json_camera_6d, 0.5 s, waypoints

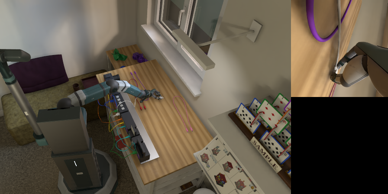R 134 0 2086, 79 48 38, 14 -74 66, 8, tips 15 29 124, 16 60 125, 6 44 65. Base. Camera 2351, 4 -66 -75
{"arm": {"position": [0.134, 0.000, 2.086], "rotation": [-0.596, 0.467, 0.653, 0.141, -0.740, 0.658], "gripper": 0.008, "thumb": [0.015, 0.029, 0.124], "index": [0.016, 0.060, 0.125], "middle": [0.006, 0.044, 0.065]}, "base": [0.000, 0.000, 0.000]}

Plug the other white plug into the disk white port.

{"arm": {"position": [0.134, -0.007, 2.079], "rotation": [-0.599, 0.466, 0.651, 0.141, -0.739, 0.659], "gripper": 0.000, "thumb": [0.018, 0.047, 0.119], "index": [0.019, 0.042, 0.118], "middle": [0.006, 0.045, 0.063]}, "base": [0.000, 0.000, 0.000]}
